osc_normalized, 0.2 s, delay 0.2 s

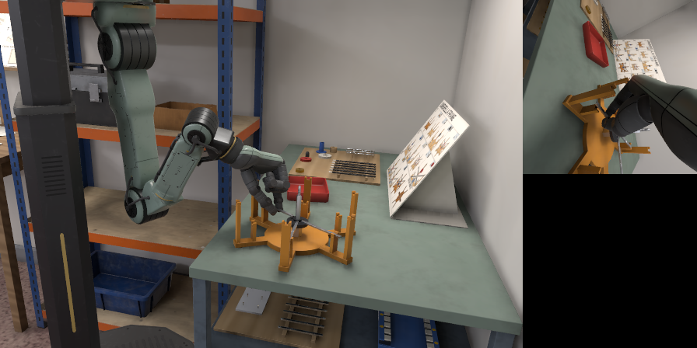R 349 -312 65, 24 -44 -87, 96 27 12, 0, tips 20 46 148, 22 66 151, 8 54 76, -13 52 67. Base. Camera -109 -1154 470, 42 85 -32, 90 -43 3

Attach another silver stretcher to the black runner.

[0.000, 0.000, -0.018, 0.000, 0.000, 0.000, 1.00, 0.000, 0.000, 0.000, 0.000, 0.000, 0.000, 0.000, 0.000, 0.000, 0.000, 0.000, 0.000, 0.000, 0.000, 0.000]
